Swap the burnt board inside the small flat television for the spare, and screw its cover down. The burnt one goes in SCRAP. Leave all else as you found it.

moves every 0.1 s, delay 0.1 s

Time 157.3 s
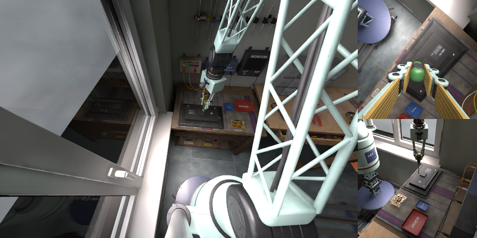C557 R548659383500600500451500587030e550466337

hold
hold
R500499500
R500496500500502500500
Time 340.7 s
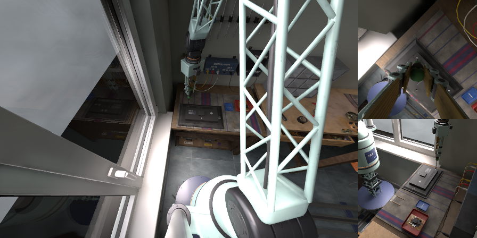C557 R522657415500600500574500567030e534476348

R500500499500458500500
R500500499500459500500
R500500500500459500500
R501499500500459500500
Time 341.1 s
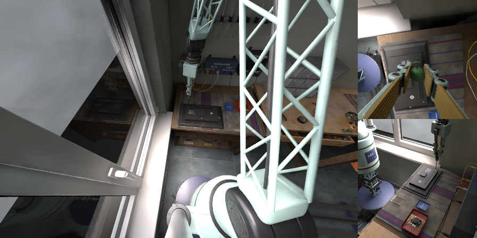C557 R522657414500600500521500598030e534476348

R501500500500459500500
R500500500500458500500
R500500500500458500500
R500500500500459500500
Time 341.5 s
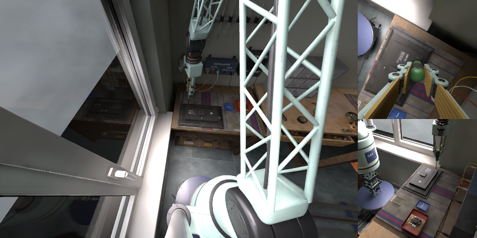C557 R522657414500600500459500591030e534476348

R500499500500459500500
R500500500500459500500
R500500500500458500500
R501501500500458501500
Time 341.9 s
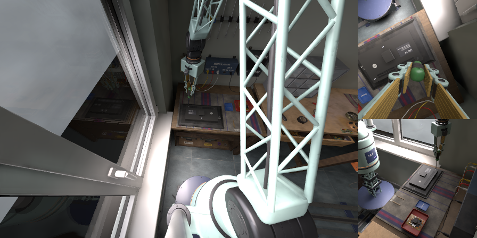C557 R522657414500600500413500550030e534476348

R501501500500459501500
R500503500500470500500
R500505500500489500500
R500505500500510500500
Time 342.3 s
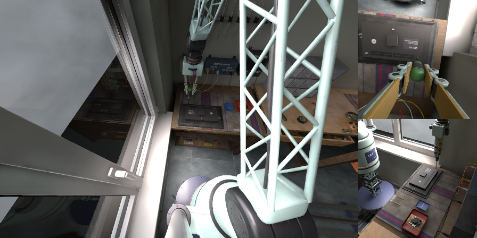C557 R522658414500600500401500511030e535477349

R500502500500528500500
R500502500500538500500
R500502500500541500500
R500502500500542500500
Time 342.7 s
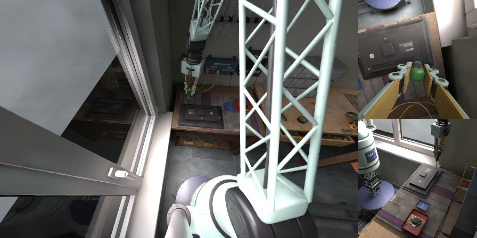C557 R522658415500600500417500556030e535477349

R500503500500542500500
R499503500500542500500
R500502500500542500500
R500502500500542500500
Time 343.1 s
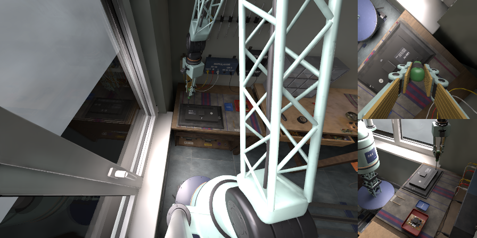C557 R522659415500600500466500594030e534477349

R500502500500542500500
R500502500500542500500
R499502500500542500500
R499502500500542500500
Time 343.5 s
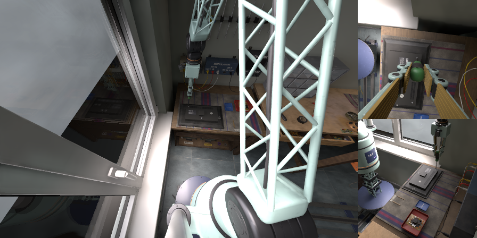C557 R522659415500600500519500598030e534477349

R500502500500542500500
R500502500500542500500
R500502500500542500500
R500502500500542500500
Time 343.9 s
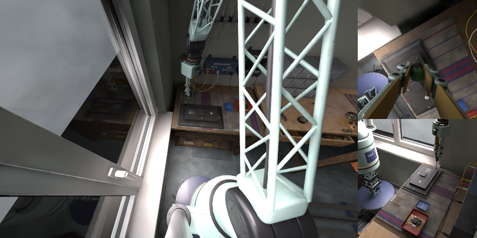C557 R522659415500600500578500563030e534477349

R500502500500542500500
R500502500500542500500
R500502500500542500500
R500502500500542500500
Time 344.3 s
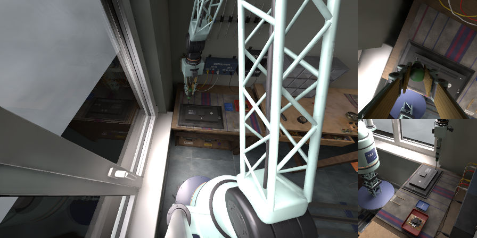C557 R522659415500600500600500506030e534477349

R500502501500542500500
R500502500500542500500
R501502500500542500500
R501502500500542500500
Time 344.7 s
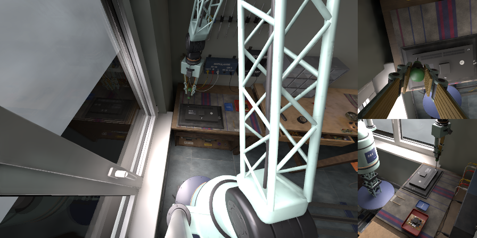C557 R522659415500600500585500447030e534477349

R501502500500542500500
R500502500500542500500
R500502500500541499500
R500502500500541499500
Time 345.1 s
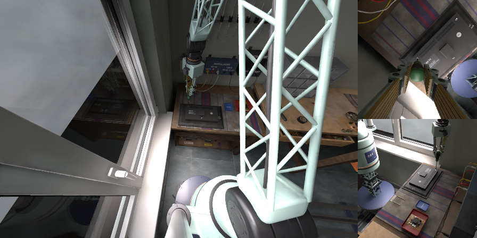C557 R522659415500600500546500411030e535477349

R501502500500542500500
R501502500500542500500
R501502500500539500500
R500502500500525500500
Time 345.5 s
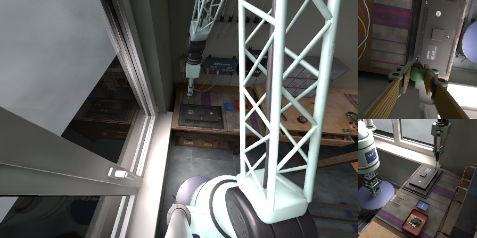C557 R522659415500600499486499401030e535477349

hold
hold
hold
R500498500
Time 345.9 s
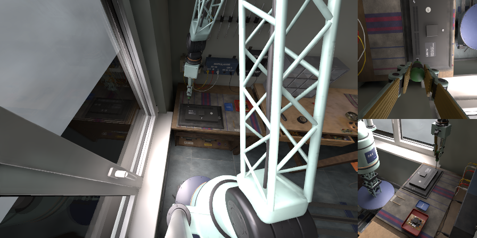C557 R522659415499600499472499404030e535477349

R500496500501498499500
R500495500501483499500
R500497500500467500500
R500499500499460500500
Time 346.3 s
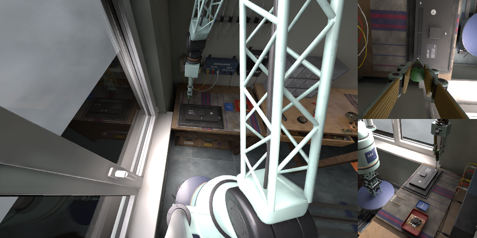C557 R522657415500600500497500400030e535476348

R499500500499459500500
R499500500500459500500
R500500500500459500500
R500500500500458500500
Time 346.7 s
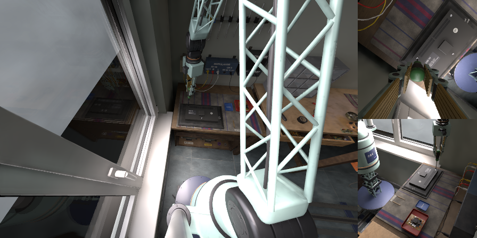C557 R522657415500600500556499417030e534476348

R499500500500458500500
R499500500500459500500
R500500500500459500500
R500500500500459500500
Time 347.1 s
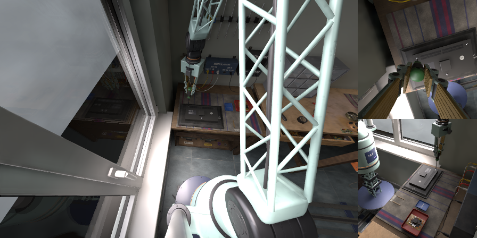C557 R522657415500600500594500465030e534476348

R500500500500459500500
R499499500500459500500
R499499500500458500500
R500500500500458500500
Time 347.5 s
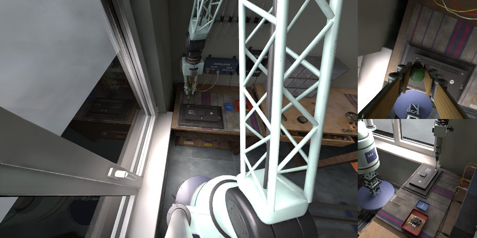C557 R522657415500600500596500527030e534476348

R500500500500459500500
R500500499500459500500
R500500499500459500500
R500500500500458500500
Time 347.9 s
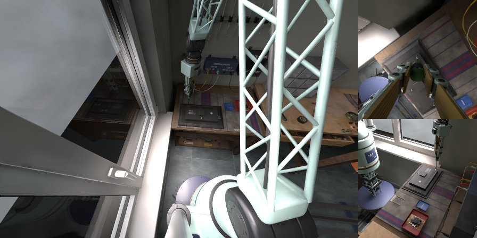C557 R522657415500600500563500578030e534476348

R500500500500458500500
R500499499500459500500
R500500499500459500500
R500500500500459500500
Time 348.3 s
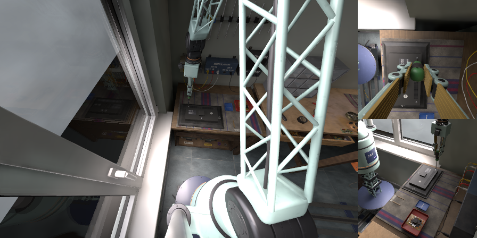C557 R522657414500600500505500600030e534476348

R500500500500458500500
R501499500500459500500
R501499500500459500500
R500500500500459500500
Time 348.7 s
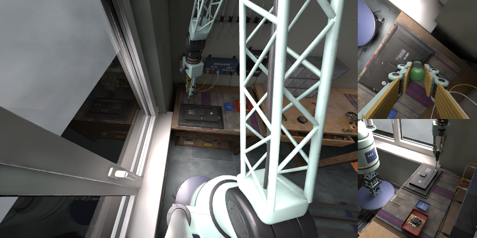C557 R522657414500600500446500584030e534476348

R500500499500458500500
R500500499500458500500
R501500500500459500500
R501502501500459500500
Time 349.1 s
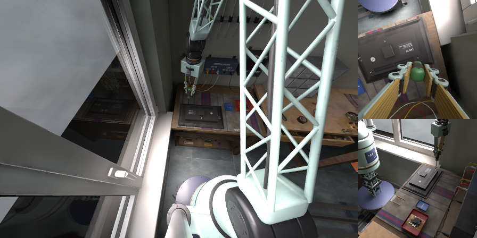C557 R522657414500600500407500536030e534476348

R500503500500470500500
R500505500500489500500
R500504500500510500500
R500503500500528500500
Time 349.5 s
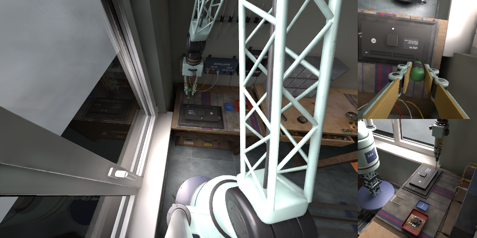C557 R522659414500600500402500517030e534477349

R500502500500538500500
R500502499500541500500
R500502500500542500500
R499502500500542500500
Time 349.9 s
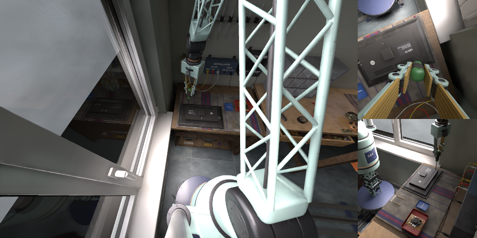C557 R522659414500600500427499569030e534477349

R499502500500542500500
R499502500500542500500
R500502500500542500500
R500502501500542500500
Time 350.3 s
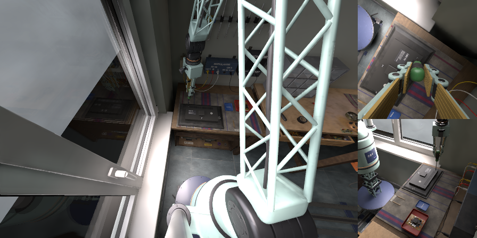C557 R522659414500600500481500598030e534477349

R500502500500542500500
R500502500500542500500
R500502500500542500500
R500502500500541500500
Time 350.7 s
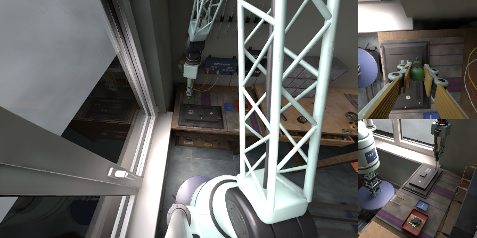C557 R522659415500600500542500591030e534477349

R500502500500541500500
R500502501500542500500
R500502501500542500500
R500502500500542500500
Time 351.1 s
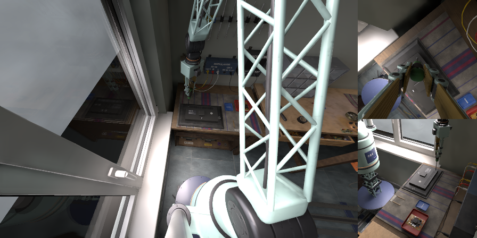C557 R522659415501600499586500551030e534477349

R501502500501542500500
R501502500501542500500
R501502501500542500500
R500502501500542500500
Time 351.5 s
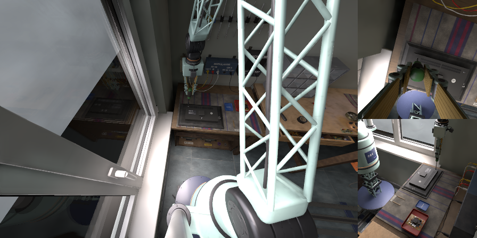C557 R522659415500600499600500491030e534477349

R500502500501542500500
R500502500501542500500
R501502500500542500500
R501502501500542500500
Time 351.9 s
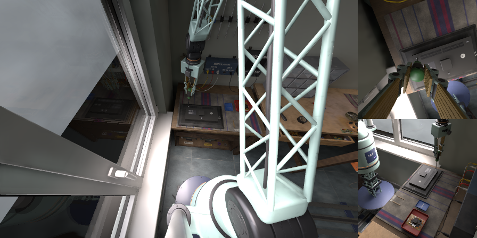C557 R522659415500600500576500435030e534477349

R501502500500542500500
R500502500501542500500
R500502500500542500500
R500502500500542500500
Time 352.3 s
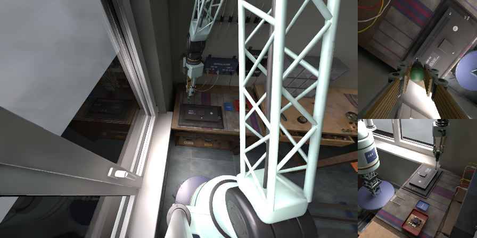C557 R522659415500600500532500405030e534477349

R501502500500542500500
R501502499501539500500
R500502500500525500500
hold
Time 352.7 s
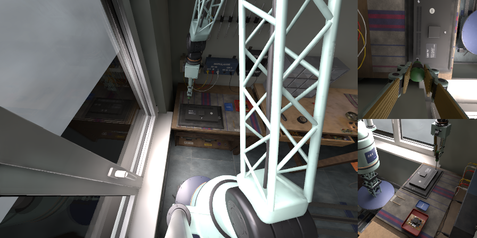C557 R522659415500600500473500404030e535477349

hold
hold
R500499500
R500496500500498500500
